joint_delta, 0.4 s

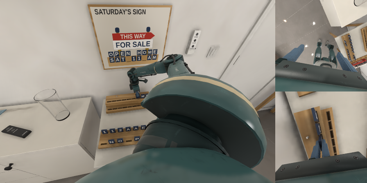R joints 76 74 -104 72 -92 69 -42, 391 -577 114, -12 -11 -99, -67 74 0, 7. L joints 145 37 -113 98 -46 98 -124, 383 163 541, 0 0 -100, 0 -100 0, 110. Torso joints 472. Base. Head -58 40. Camera 74 -72 649, 41 -65 -64, -85 -53 0

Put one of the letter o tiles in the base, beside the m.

R488505503498513474495493 B500500500 E501500
